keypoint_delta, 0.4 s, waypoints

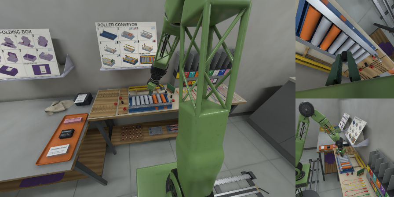R 20 506 622, -20 97 11, -47 1 -88, 16. Base. Camera 627, 0 66 75, 100 0 0

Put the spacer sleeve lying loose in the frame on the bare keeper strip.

R651505477519500504507500529 B500500500
